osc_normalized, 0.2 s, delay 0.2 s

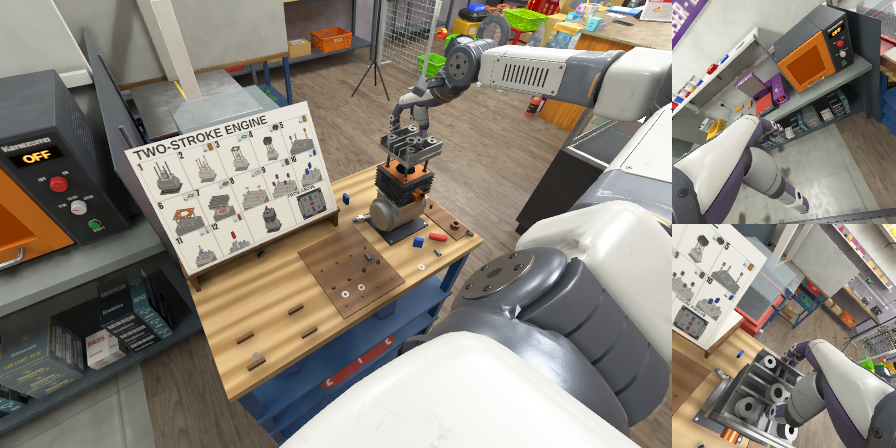R 462 -644 291, 0 1 -100, 98 -18 0, 65, tips 15 7 124, 24 88 125, 6 88 125, -10 43 56, -22 42 51. L 395 467 515, 0 0 -100, -100 0 0, 96, tips 15 12 123, 21 -106 124, 4 -106 125, -13 -107 122, -28 -104 102. Base. Head -44 47. Camera 108 -56 686, 49 -47 -73, -70 -72 0

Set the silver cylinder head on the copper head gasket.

[0.005, -0.001, -0.028, 0.010, 0.005, 0.010, -0.06, 0.000, 0.000, 0.000, 0.000, 0.000, 0.000, 0.000, 0.000, 0.000, 0.000, 0.000, 0.000, 0.000, 0.000, 0.000, 0.000, 0.000, 0.000, 0.000, 0.000, 0.000, -1.00, 0.000, 0.000, 0.000, 0.000, 0.000, 0.000, 0.000, 0.000, 0.000, 0.000, 0.000, 0.000, 0.000, 0.000, 0.000, 0.000, 0.000, 0.000, 0.000, 0.000]
